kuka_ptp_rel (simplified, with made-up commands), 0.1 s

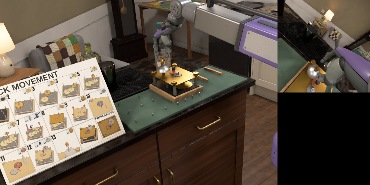R joints -25 102 161 0 -65 -1, 711 333 189, 0 0 -100, 90 44 0, 35, tips 15 23 122, 24 72 123, 6 73 123, -8 31 77, -18 32 70. Torso joints 710. Base. Camera -411 626 599, 88 -13 -45, -21 -97 -12

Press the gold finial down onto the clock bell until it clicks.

PTP_REL {A1 -0.02, A2 1.02, A3 -10.0, A4 -0.02, A5 -1.02, A6 0.03}
GRIP(53.4)
SET_thumb({thumb_x 0.0, thumb_y -3.3, thumb_z 0.2})
SET_index({index_x 0.0, index_y 3.4, index_z 0.0})
SET_middle({middle_x 0.0, middle_y 3.4, middle_z 0.0})
